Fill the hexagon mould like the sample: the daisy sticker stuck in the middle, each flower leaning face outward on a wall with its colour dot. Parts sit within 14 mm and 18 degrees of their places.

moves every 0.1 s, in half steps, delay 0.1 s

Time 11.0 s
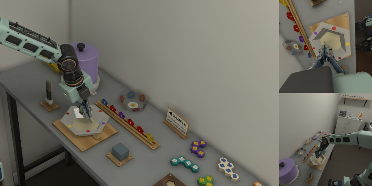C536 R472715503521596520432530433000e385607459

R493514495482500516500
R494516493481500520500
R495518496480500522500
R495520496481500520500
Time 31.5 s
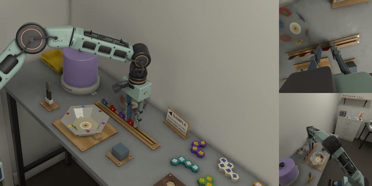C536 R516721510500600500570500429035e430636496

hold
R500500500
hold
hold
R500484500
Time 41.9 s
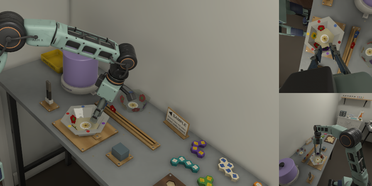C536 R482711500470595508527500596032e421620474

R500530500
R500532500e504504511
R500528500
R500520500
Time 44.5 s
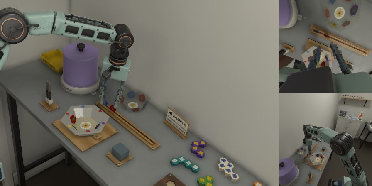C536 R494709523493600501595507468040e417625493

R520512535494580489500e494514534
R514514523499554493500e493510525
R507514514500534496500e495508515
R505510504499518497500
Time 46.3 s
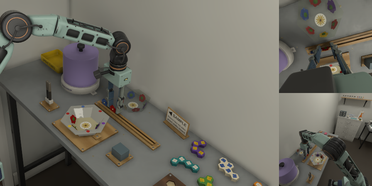C536 R498721529500600500570500428035e417629500

R500500500
R500500500500500500497
R500500500
hold
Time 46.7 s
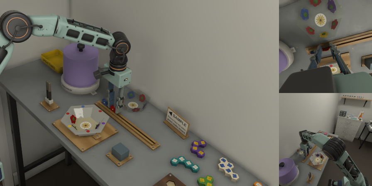C536 R498721529500600500570500428033e417629500

hold
R500484500
R500466500
R501450498
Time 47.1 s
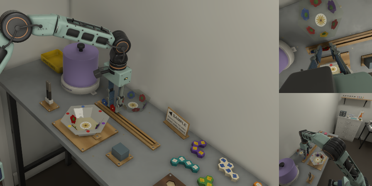C536 R497719529500600500570500428032e417629500

R499446497
R495456496500506500500
R492470492499518502500
R490486489497538503500
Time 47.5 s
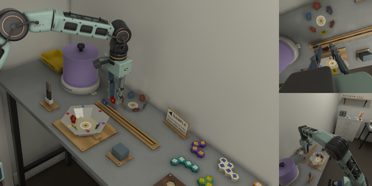C536 R497708528500600500565500424032e415626497

R487496486494560504500
R481502483493580506500
R480502481491594505500e488508523
R481502479488602503500e487512529
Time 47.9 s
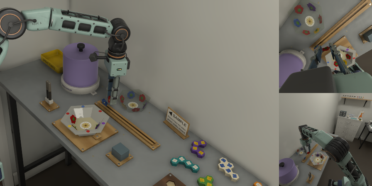C536 R493708524496600496515497401032e412627500

R480502481486604503500e491512526
R481502479485606500500e492514525
R481500479485604500500e491514526
R480500481483604499500e492518529
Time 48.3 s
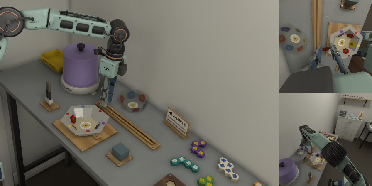C536 R489708520491599491449488415032e411629504

R483500479480604496500
R482502481478602495500
R480502481479602493500
R480502481477598492500
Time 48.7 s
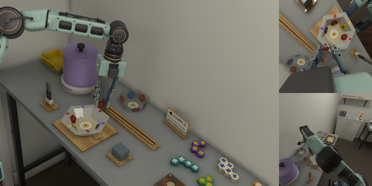C536 R485708516485598486404482478032e409633511

R482500481477594492500
R486502483478586490500e495528531
R487502486480574491500e495528531
R490506489483558493500
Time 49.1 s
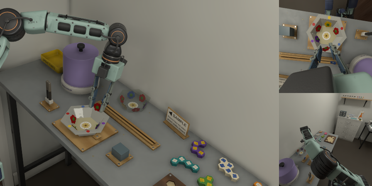C536 R481708512481596481412492546032e407638517

R493510491487542494500
R494510493490528498500
R496508498496516500500
R500506500498508499500
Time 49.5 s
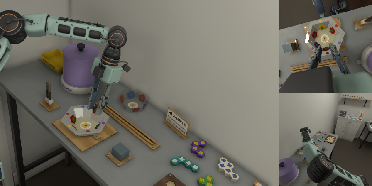C536 R480710510478595478428499570032e407642521

R501504498
hold
hold
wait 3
R499510502
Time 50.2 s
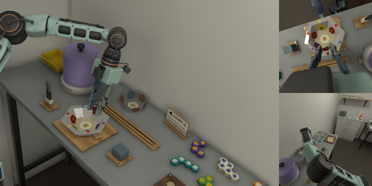C536 R480711510478595479430500571032e407642521

R497520501
R497528501498500499500
R500530500
R500526500
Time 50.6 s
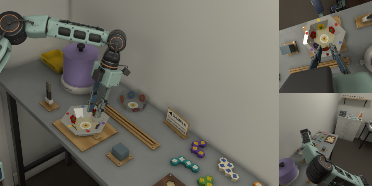C536 R479715510478595478430501571032e407644523

R500518500
R499512502
R500506500500500500505
R500502500
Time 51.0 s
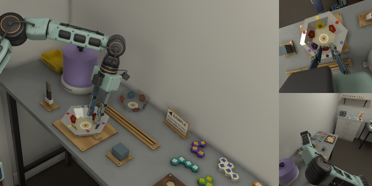C536 R480719510478595478430501571032e407645523

hold
hold
hold
hold
R498488499
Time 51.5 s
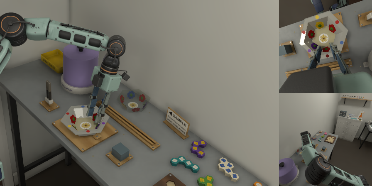C536 R480719510478595478430501571037e407645523

R497474497
R495462496
R495458496500500500503
R497464501502494501500
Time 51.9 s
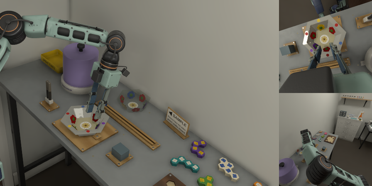C536 R479713510479595478430501571037e406643522

R501476507506484502500
R505488513510464507500
R507496518516442509500e502486486
R510500528521422511500
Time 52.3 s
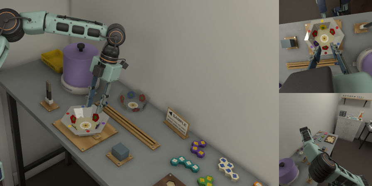C536 R479709512480596479417495556040e406639519

R510500533524408510500
R511500531524402510500
R511500531525400508500
R512500533523398508500
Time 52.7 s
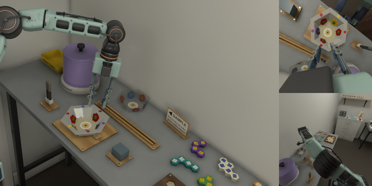C536 R482709518484597484402482488040e406634514

R511498531521398507500e503482477
R512498533520396504500e502484479
R512500533518396503500e503484477
R510500533517396501500e504484476
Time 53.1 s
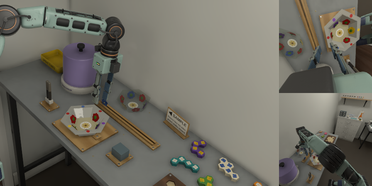C536 R484709526491599490449487415040e407629507

R511500531515396500500e505486478
R510498528513398499500e506488481
R511498531512404498500
R510500526510412498500
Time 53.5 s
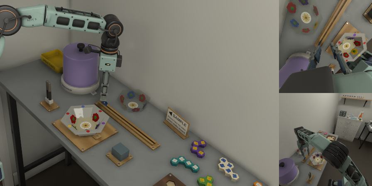C536 R486708532496600495513495401040e408627504

R508502523508424497500
R505506518506440496500
R505512513503454497500
R503516508503472499500
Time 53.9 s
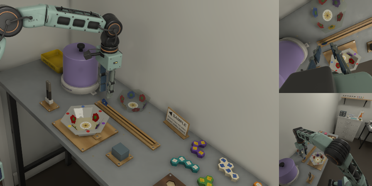C536 R488709537499600499561499421040e409626501

R502514505503484499500
R499510502
R500506500500498500500
hold
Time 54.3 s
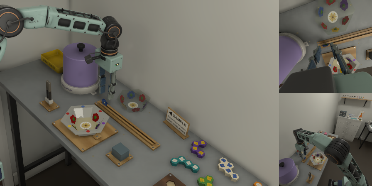C536 R488712538500600500570500428040e410626500

hold
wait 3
R500512500
R502526501
R502536501
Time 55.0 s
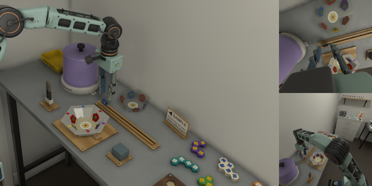C536 R488713538500600500570500428040e410626501

R502536501501500498500
R499528502
R499518502500500500494
hold
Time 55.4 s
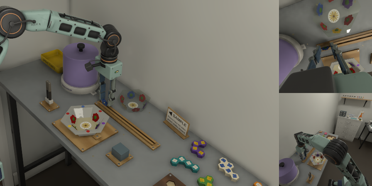C536 R489720538501600500570500428040e411627502

hold
R500500500
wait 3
R500500500500500500497
R500500500500500500497
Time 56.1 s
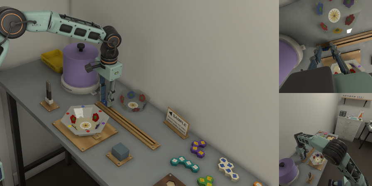C536 R489721538500600500570500428034e411628502

R500500500500500500497
hold
hold
hold
R500484500
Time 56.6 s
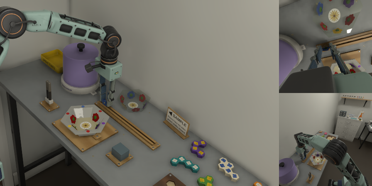C536 R489721538500600500570500428032e411628502

R498466499
R499450497
R497446497500502500500
R488456486498516499500
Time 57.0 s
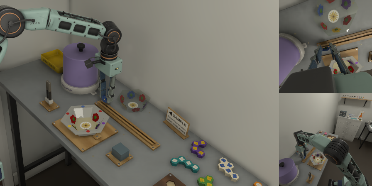C536 R488715538500600500570500428032e410626501

R482472477496534498500
R475486467493562497500e462488501
R470496463488586493500
R468500462487598490500
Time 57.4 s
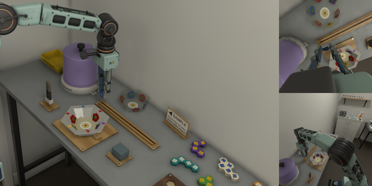C536 R485708533502600497548496412032e405623499

R470500459488604488500
R467502460489606484500
R467502460489606480500e452500521
R469502461490604478500e450504524
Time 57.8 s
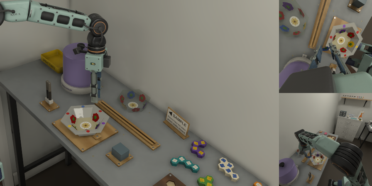C536 R478708524505599485474487404032e395621501

R468502462491602476500e453510528
R473506467492590477500
R477508473494576478500
R485510480496554485500
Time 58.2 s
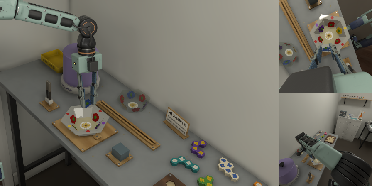C536 R471709516507597475415493448032e385623506

R490510489496532489500
R496508494498516495500
R498504499
hold
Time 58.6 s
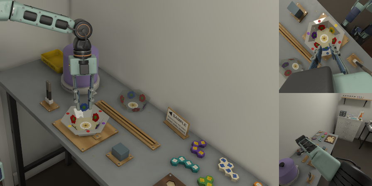C536 R469710513508595470403501475032e381625509

hold
hold
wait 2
R500510500
R500520500498500499500
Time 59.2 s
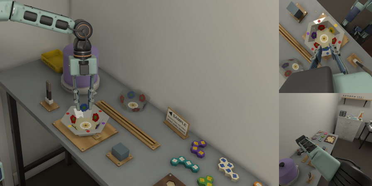C536 R469711513508595470403500475032e381625509

R501528498
R500530500
R500526500
R500518500
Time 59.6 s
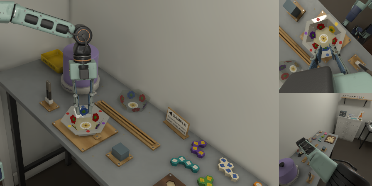C536 R469716513508595469403500475032e381627511

R500512500
R500506500500500500505
hold
hold
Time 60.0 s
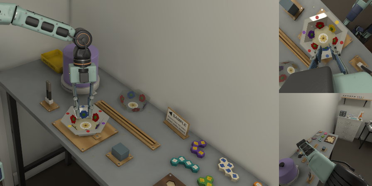C536 R469719513508595469403500475036e382627512

hold
R502500501
hold
hold
hold
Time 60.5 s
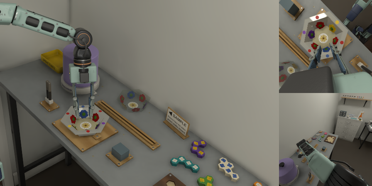C536 R469719513508595469403500475037e382627513

R501494498
R500486496
R501470494
R501454494502500501500
R501444494507500503500
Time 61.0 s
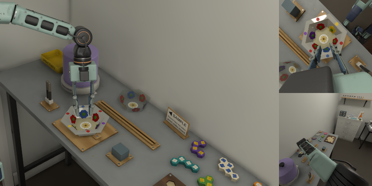C536 R469716512508595469403501475037e381626511

R502442494514500504540
R502442494517500505540
R500442496519500506540
R502442496521500507540
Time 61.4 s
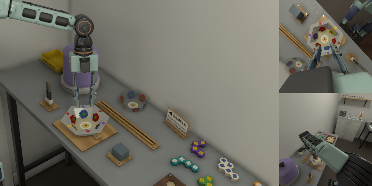C536 R469703511506597478403500475042e382620502

R502446496522500505536
R502456496520500504500
R499466497515500505500
R501480498509500504500
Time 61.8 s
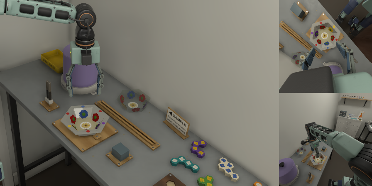C536 R470692511502600494403501475090e384614490

R500490500506500502500
hold
hold
hold
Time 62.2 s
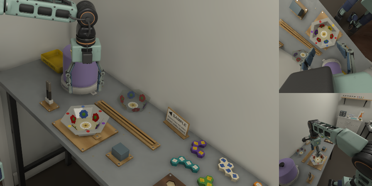C536 R470689510500600499403500475090e385613487

hold
hold
hold
hold
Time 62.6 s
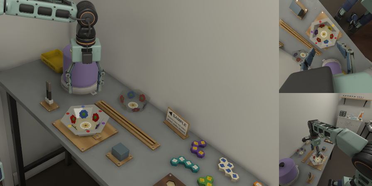C536 R470689510500600499403500475090e385613488

hold
hold
hold
hold
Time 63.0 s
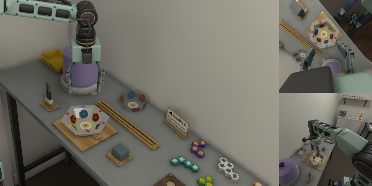C536 R470689510500600499403500475090e385613488

done
